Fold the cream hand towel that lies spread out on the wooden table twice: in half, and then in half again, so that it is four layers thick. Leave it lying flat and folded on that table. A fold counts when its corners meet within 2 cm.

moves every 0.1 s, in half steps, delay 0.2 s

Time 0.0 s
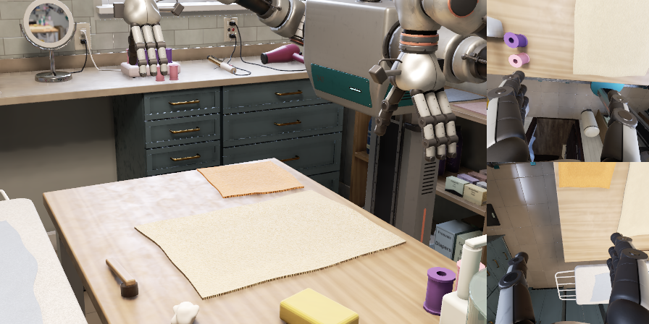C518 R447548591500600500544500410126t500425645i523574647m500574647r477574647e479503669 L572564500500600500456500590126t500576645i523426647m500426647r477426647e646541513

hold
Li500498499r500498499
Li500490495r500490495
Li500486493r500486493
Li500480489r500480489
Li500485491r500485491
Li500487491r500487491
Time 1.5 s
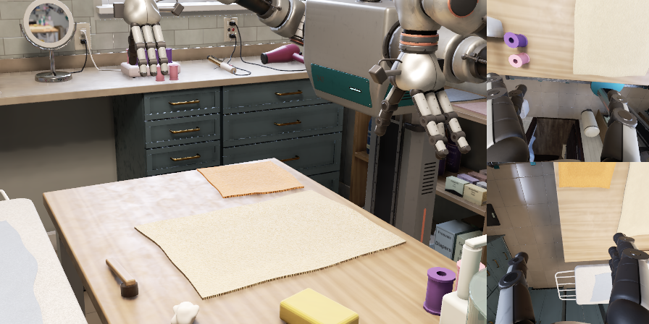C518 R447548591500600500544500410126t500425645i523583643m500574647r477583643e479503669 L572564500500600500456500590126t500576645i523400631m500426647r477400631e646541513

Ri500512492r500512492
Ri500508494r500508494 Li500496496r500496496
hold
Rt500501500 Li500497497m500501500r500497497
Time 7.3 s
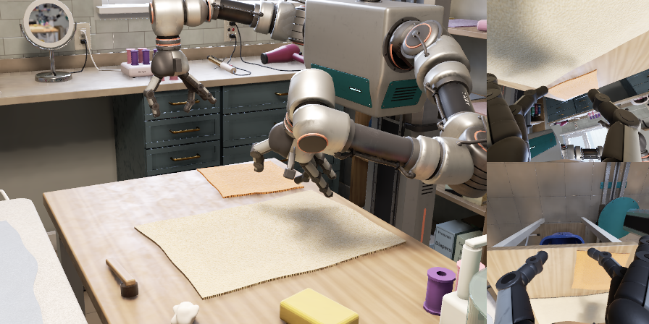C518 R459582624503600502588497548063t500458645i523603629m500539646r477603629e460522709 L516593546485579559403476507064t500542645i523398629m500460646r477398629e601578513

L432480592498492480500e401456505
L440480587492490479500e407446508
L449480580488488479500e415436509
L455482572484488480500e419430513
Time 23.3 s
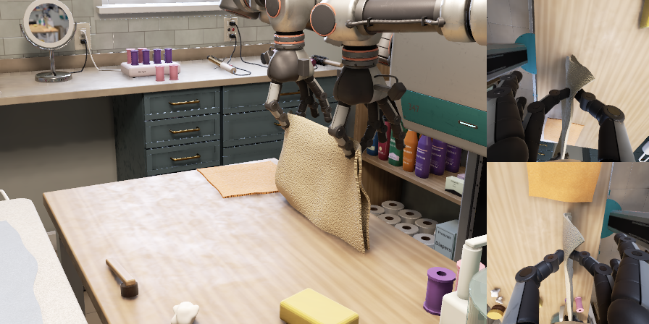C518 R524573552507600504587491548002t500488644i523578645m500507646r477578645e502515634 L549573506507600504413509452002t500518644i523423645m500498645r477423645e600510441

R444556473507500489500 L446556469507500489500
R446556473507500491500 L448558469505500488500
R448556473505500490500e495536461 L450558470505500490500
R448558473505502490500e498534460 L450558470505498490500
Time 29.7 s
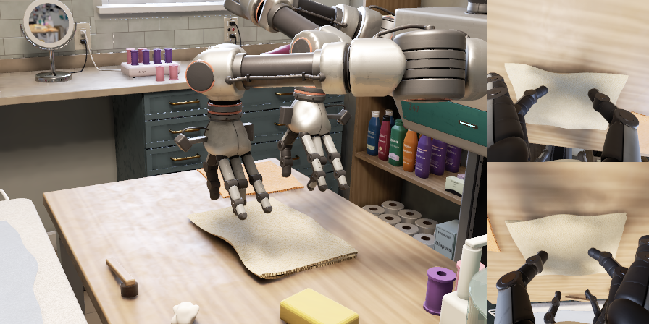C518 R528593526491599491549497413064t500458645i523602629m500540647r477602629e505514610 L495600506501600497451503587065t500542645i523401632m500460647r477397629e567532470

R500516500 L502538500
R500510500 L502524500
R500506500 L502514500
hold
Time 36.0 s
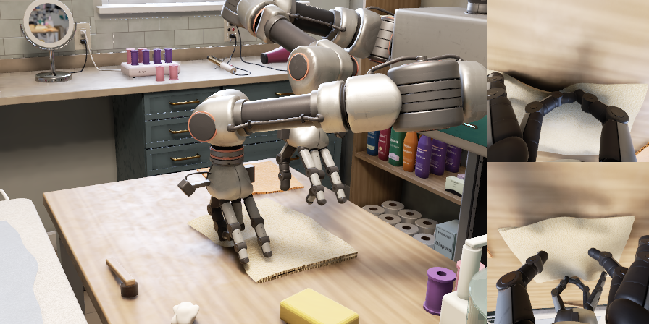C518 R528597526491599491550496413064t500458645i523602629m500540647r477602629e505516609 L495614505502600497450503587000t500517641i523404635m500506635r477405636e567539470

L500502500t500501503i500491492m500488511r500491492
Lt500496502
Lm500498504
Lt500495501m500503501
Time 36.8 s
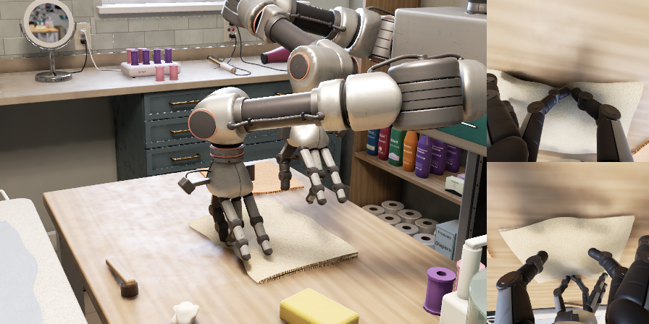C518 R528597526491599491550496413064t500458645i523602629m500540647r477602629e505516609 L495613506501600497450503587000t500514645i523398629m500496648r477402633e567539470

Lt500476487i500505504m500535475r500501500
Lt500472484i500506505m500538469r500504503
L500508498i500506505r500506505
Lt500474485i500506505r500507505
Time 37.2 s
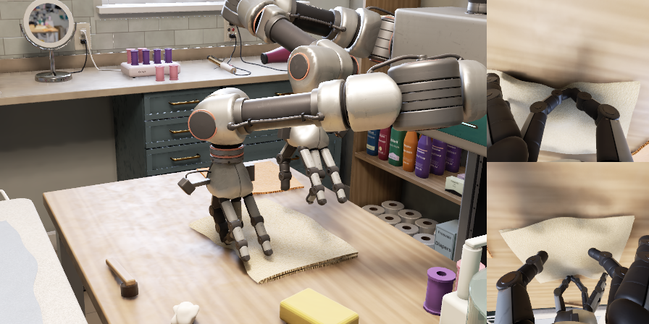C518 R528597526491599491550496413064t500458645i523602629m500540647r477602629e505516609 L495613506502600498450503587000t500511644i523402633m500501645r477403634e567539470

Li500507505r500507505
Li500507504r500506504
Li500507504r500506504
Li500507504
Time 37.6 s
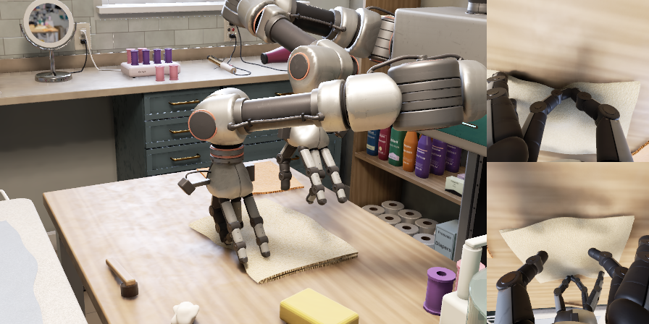C518 R528597526491599491550496413064t500458645i523602629m500540647r477602629e505516609 L495613506501600498450503587000t500511644i523410638m500501645r477411639e567539471

Li500507504
Li500507504
Li500507503
L500500498500500500500i500504502m500535472r500500499
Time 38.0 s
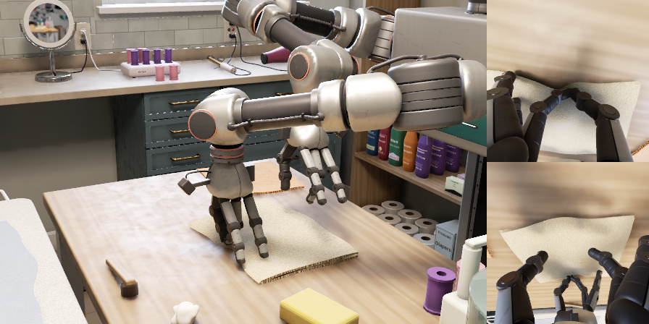C518 R528597526491599491550496413064t500458645i523602629m500540647r477602629e505516609 L495613506501600498450503587000t500511644i523417643m500501645r477415642e567539470

L500492498t500485492i500495498m500521484r500495496
L502486496t500505499i500486492m500492498r500487491
L507480491t500517501i500481488m500473501r500484489
L511478487t500518502i500484488m500473502r500487491
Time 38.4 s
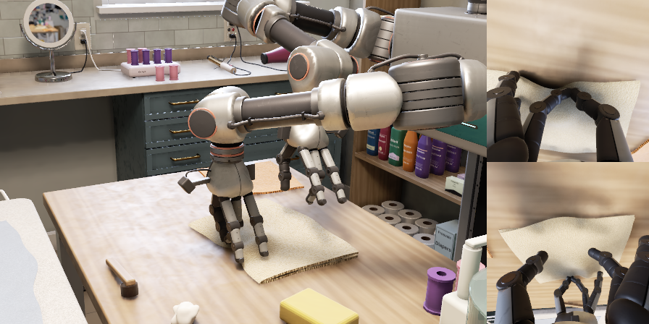C518 R528597526491599491550496413064t500458645i523602629m500540647r477602629e505516609 L495611505501600498450503587000t500512644i523415642m500499645r477411639e567538470

L511482487i500488491r500493494
L511490489
Lt500504500r500497497
hold
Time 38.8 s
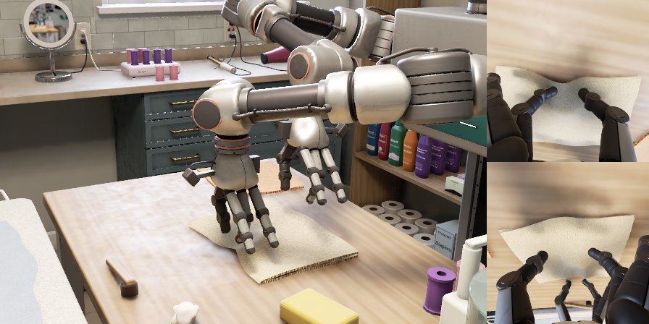C518 R528597526491599491550496413064t500458645i523602629m500540647r477602629e505516609 L498608502501600497450503587037t500528645i523398629m500473647r477400631e570536466

L500500500
hold
L500502500
L500506498
L498510498
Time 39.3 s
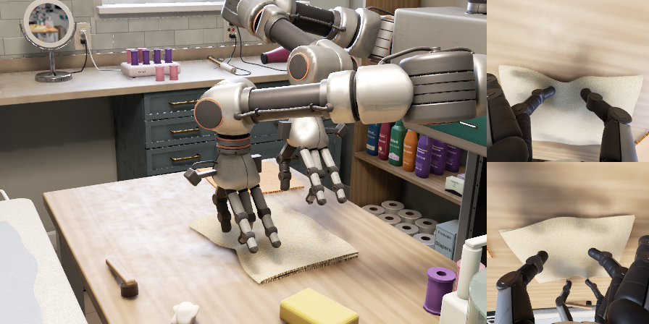C518 R528597526491599491550496413064t500458645i523602629m500540647r477602629e505516609 L498608502501600498450503587040t500530645i523397629m500472647r477400631e570536466

L498514498
L500514498498500500500
L500510498
L500506498
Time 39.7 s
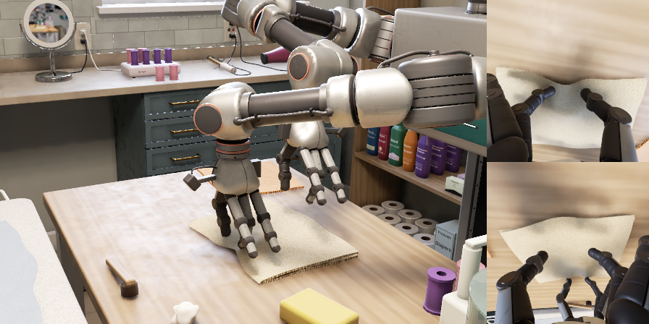C518 R528597526491599491550496413064t500458645i523602629m500540647r477602629e505516609 L498610502502600497450503587040t500530645i523397629m500472647r477400631e570537466

L500504500
L500502500
hold
hold
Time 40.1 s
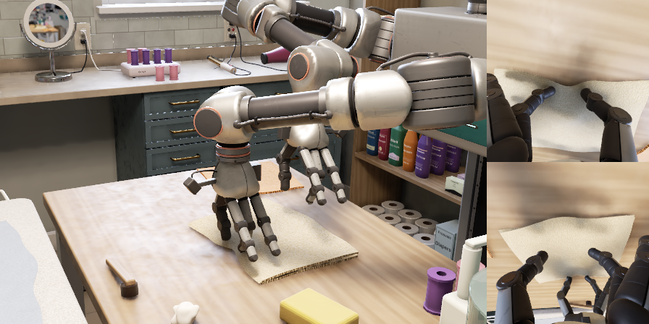C518 R528597526491599491550496413064t500458645i523602629m500540647r477602629e505516609 L498611501502600497450504587040t500530645i523397629m500472647r477400631e569538466

hold
L500502500
L500506500
L500508500
L500508500
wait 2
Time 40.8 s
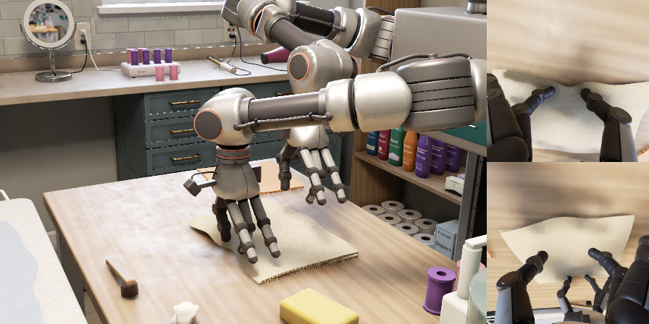C518 R528597526491599491550496413064t500458645i523602629m500540647r477602629e505516609 L498612502501600497450503587040t500530645i523397629m500472647r477400631e569538466

hold
hold
L500506498
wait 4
L500506500t500504500m500497500
L498508502t500511500m500490500
L498506504t500519499m500482499
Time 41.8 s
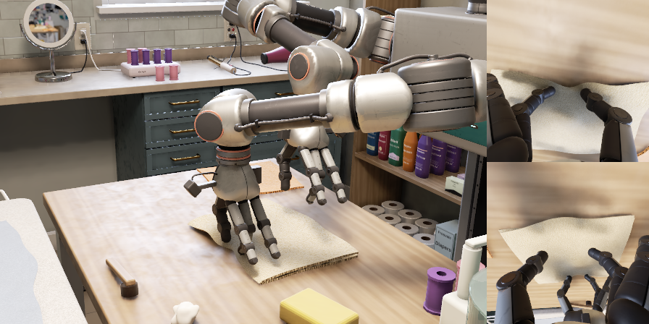C518 R528597526491599491550496413064t500458645i523602629m500540647r477602629e505516609 L498613502501600497450503587040t500530645i523397629m500472647r477400631e570538466

L497506506t500523500m500480499
L495506506t500522499m500482498
L495506506t500517499m500488499
L497506506t500513499
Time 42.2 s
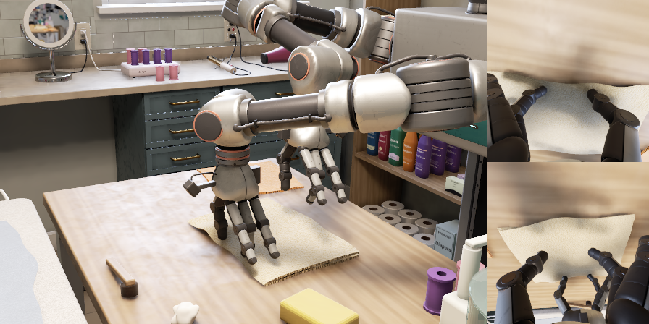C518 R528597526491599491550496413064t500458645i523602629m500540647r477602629e505516609 L497613503501600497450503587078t500547644i523397629m500452646r477400631e569539467

L497506506t500502501m500504501r500498498
L497508506t500486501i500502502m500521500r500500499
L495508508t500473498i500505504m500538495r500502502
L495508506t500464494i500508506m500548487r500505504
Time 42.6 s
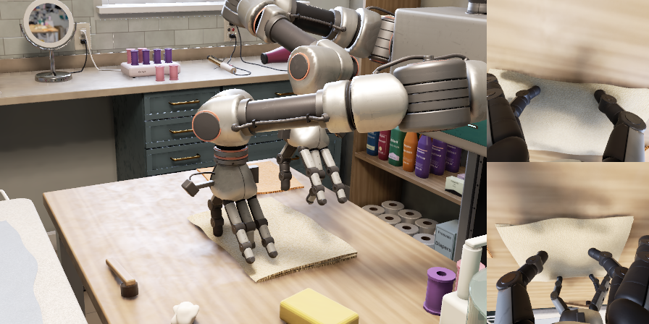C518 R528597526491599491550496413064t500458645i523602629m500540647r477602629e505516609 L497613504501600497450503587079t500550644i523398629m500453646r477400632e568539468

L498508504t500471495i500507505m500533491r500506504
L498508502t500478496i500506505m500516496r500507505
Lt500486498i500507504m500503502r500507504
Lt500491500i500507504m500500503r500507504
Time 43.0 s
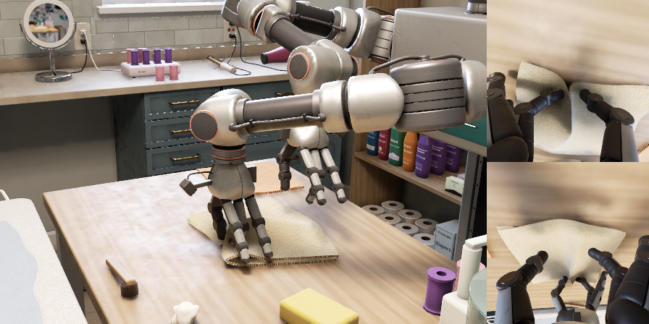C518 R528597526491599491550496413064t500458645i523602629m500540647r477602629e505516609 L496613505501600497451503587021t500526643i523405636m500487640r477408637e567539470

Lt500494500i500507504m500498503r500507504
L500508498t500497501i500507504m500498503r500507504
Lt500498501m500498502r500505502
Lt500499501i500501501m500497502r500499499
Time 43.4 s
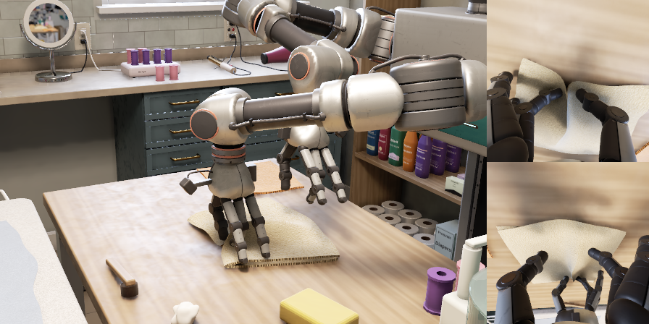C518 R528597526491599491550496413064t500458645i523602629m500540647r477602629e505516609 L496613505501600497451503587020t500521643i523415642m500484644r477417643e567539470

Li500495497m500497502r500494496
Li500492495r500491495
Li500492495r500491495
L498500500500500500500i500493495r500492495
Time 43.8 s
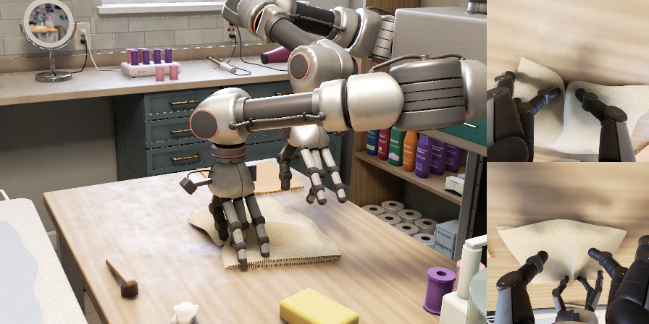C518 R528597526491599491550496413064t500458645i523602629m500540647r477602629e505516609 L496613505501600497451503587021t500521644i523412640m500482645r477413640e567539470

L500494498t500497500i500497498m500503500r500497498
L500490496500498498500i500502501r500502501
L503472492i500504503m500503500r500504503
L503456488i500503502m500501500r500503502
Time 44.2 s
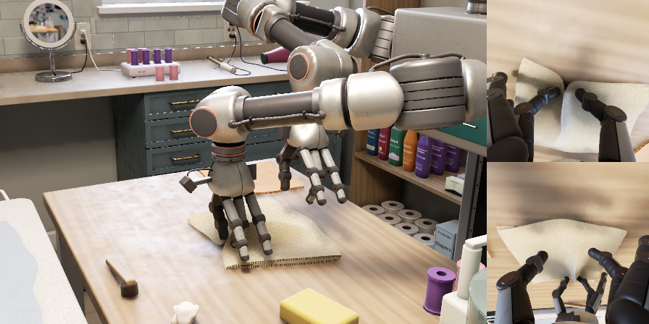C518 R528597526491599491550496413064t500458645i523602629m500540647r477602629e505516609 L496611505502600497450503586018t500519644i523408637m500484645r477408637e568538470

L506450480500506500500t500504501i500490493m500495501r500490492
L508456473500514500500i500489492m500495501r500488491
L506474476500512500500i500490492r500490492
L503494490i500496496r500495496
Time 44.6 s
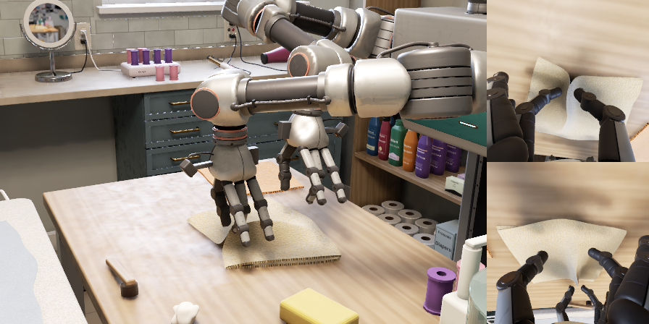C518 R528597526491599491550496413064t500458645i523602629m500540647r477602629e505516609 L497602501501600497454503589022t500520644i523402633m500481646r477402633e570533466

Li500497497
hold
L503500494
L505500484498498498500
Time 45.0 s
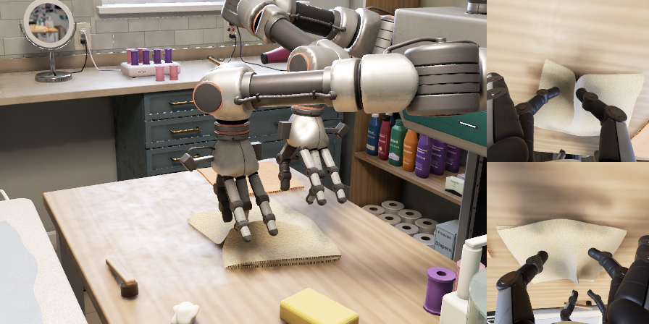C518 R528597526491599491550496413064t500458645i523602629m500540647r477602629e505516609 L497601500501600497456503590025t500522645i523401632m500479646r477397629e570532465

L508504473494496497500
L511510467490494495500
L511520469489494493500i500496496
L508530477487494493500
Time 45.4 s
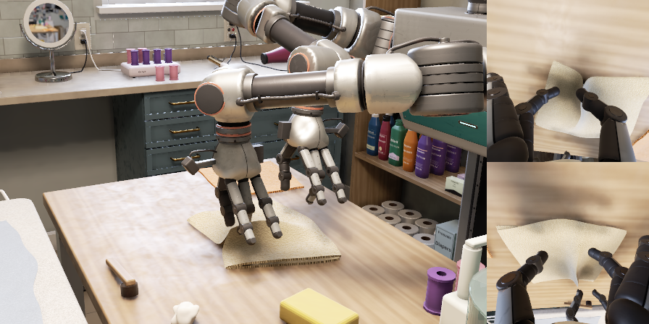C518 R528597526491599491550496413064t500458645i523602629m500540647r477602629e505516609 L499602494504600493454508588025t500522645i523400632m500479646r477397629e571532464

L505534484488494495500
L503530492
L500524496
L500516498
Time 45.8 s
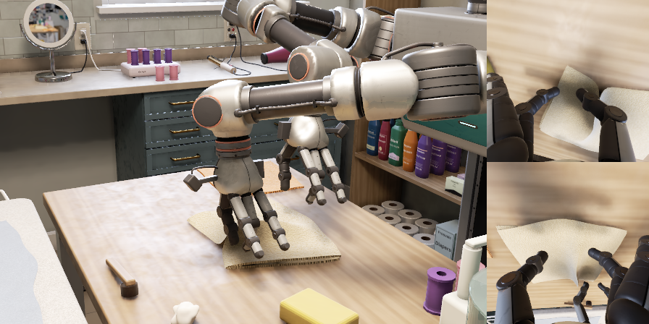C518 R528597526491599491550496413064t500458645i523602629m500540647r477602629e505516609 L500608490508599486451516586025t500522645i523400632m500479646r477397629e570535465

L500510500
hold
hold
hold
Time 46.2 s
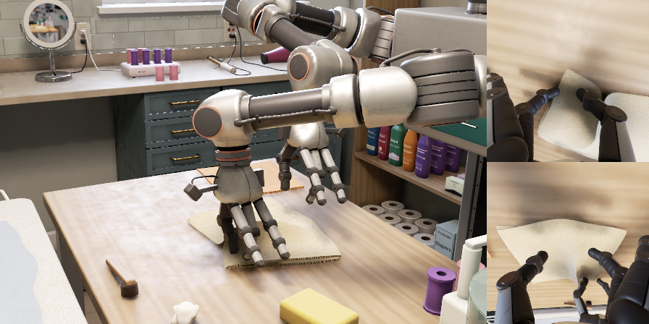C518 R528597526491599491550496413064t500458645i523602629m500540647r477602629e505516609 L500611490508599486451516586025t500522645i523400632m500479646r477397629e570536465

hold
L500504500
hold
L500506500
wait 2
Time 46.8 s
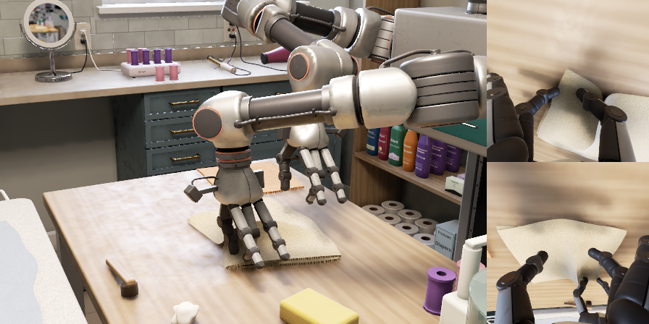C518 R528597526491599491550496413064t500458645i523602629m500540647r477602629e505516609 L500611490508599486451516586025t500522645i523400632m500479646r477397629e570536465

L500504498
hold
Lt500501500
L500504500
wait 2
L502504498
L505504492t500502501
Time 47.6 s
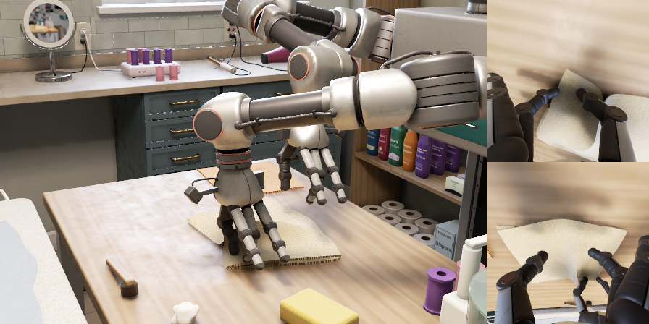C518 R528597526491599491550496413064t500458645i523602629m500540647r477602629e505516609 L501612490508599487451515586025t500522644i523400632m500479646r477397629e570537465

L509502487
L516502479
L522504474
L525502472
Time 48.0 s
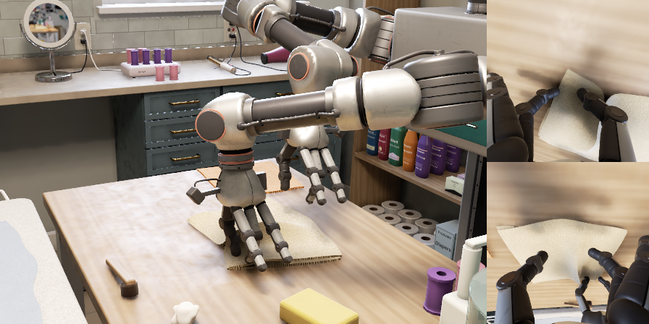C518 R528597526491599491550496413064t500458645i523602629m500540647r477602629e505516609 L502612488507599487451515586027t500524645i523400632m500479646r477397629e572536462

L524502474t500499500
L524502474
L524500474
L524500474
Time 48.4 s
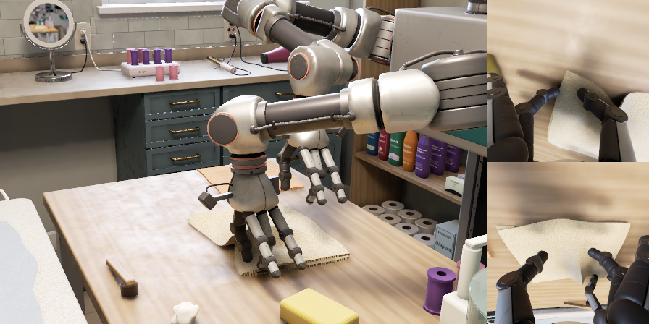C518 R528597526491599491550496413064t500458645i523602629m500540647r477602629e505516609 L508612482507599487451515586027t500524645i523400632m500479646r477397629e577535456

L524500474
L526500476t500499500
L526500478t500498500
L522500480
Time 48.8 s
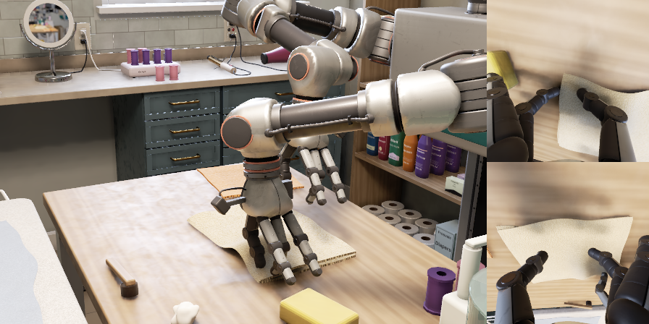C518 R528597526491599491550496413064t500458645i523602629m500540647r477602629e505516609 L514611476507599486451515586026t500523645i523400632m500479646r477397629e582534450

L517500485
L509502493
hold
hold
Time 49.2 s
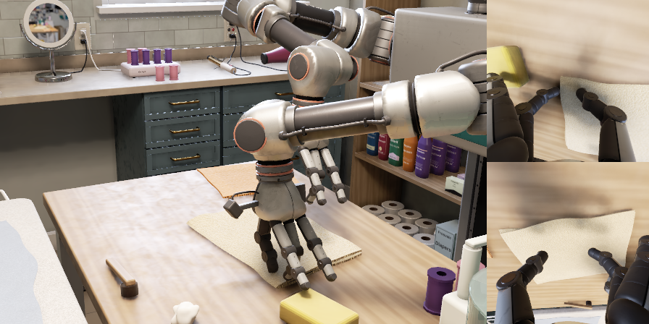C518 R528597526491599491550496413064t500458645i523602629m500540647r477602629e505516609 L517611474507599486451515586025t500522645i523400632m500479646r477397629e585533447

hold
L500500498
hold
Rt500498500m500502500 L500496500t500505500m500495500
R500500500500498500500 L498484504502498500500t500512499m500489500
R500500498 L491472513t500520499m500485500
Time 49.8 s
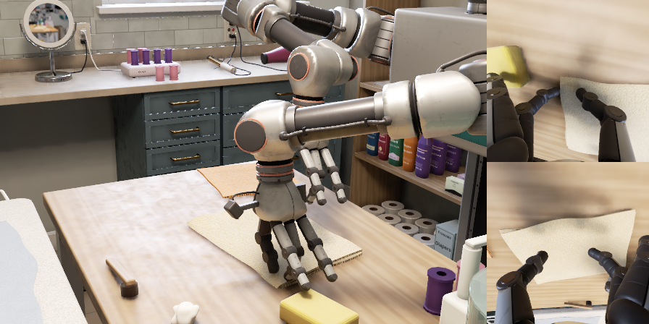C518 R528597526491599491550496413064t500458645i523602629m500540647r477602629e505516609 L517611474508599486451516586025t500522645i523400632m500479646r477397629e585533447

R500500498500496500500 L482466524504496502500t500519499m500483500
R500500498500496500500 L475470536506494505500t500513500
R500500498500496500500 L472478542506496505500
R500502498500496500500 L470486544506496503500
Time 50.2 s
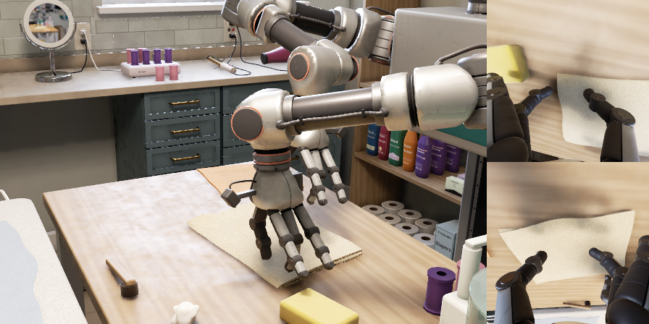C518 R528597526492599491552496414067t500457645i523602629m500542647r477602629e505517609 L514605478507599489449513585059t500540645i523400632m500463647r477397629e583531449

R500502498500496500500 L468492545506496503500t500501500
L468500545506496505500
R500500498500496500500 L468504545506496505500
L470510546504496504500
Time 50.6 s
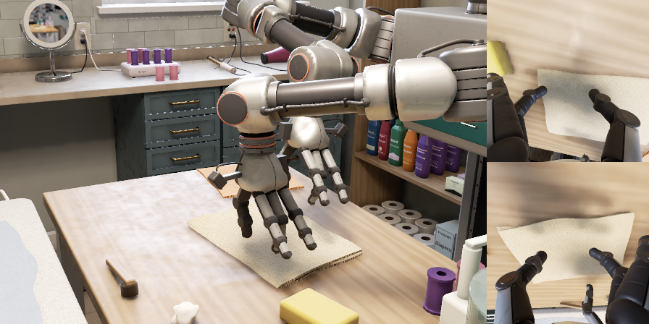C518 R528597525492599491554497416068t500457645i523602629m500542647r477602629e505517609 L506603489504600494445507583067t500543645i523400632m500459646r477397629e577532455

R502500498498496500500 L472518544504496502500
R500500498498496500500 L475524536504496502500
R500500500500496500500 L482526524
L491526515
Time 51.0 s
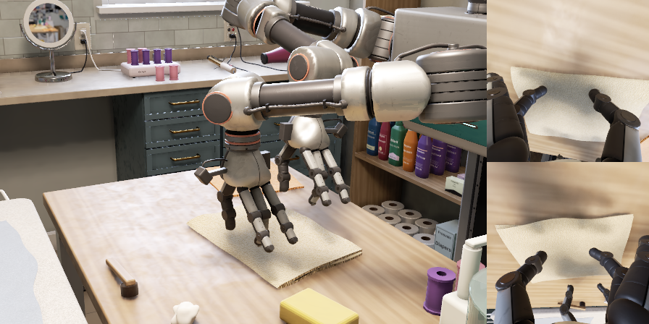C518 R529597525492599490556496418068t500457645i523602629m500542647r477602629e504517609 L501606497503600497443504582067t500544645i523400632m500459646r477397629e572535463

R500500498 L495520508
R500500498 L498512502
hold
hold
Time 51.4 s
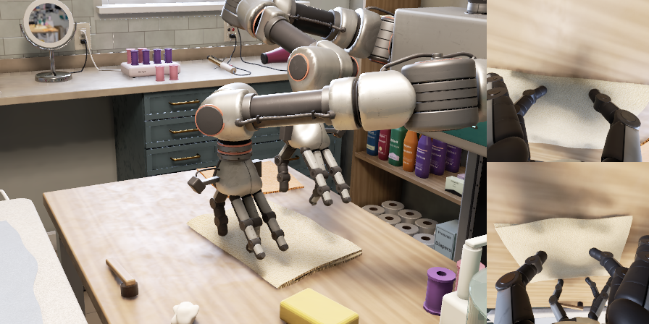C518 R529597525492599490558496418068t500457645i523602629m500542647r477602629e505517608 L499610500502600497442504582067t500544645i523400632m500459646r477397629e570538465

hold
L500502498
L500504498
L500508500
L500508500
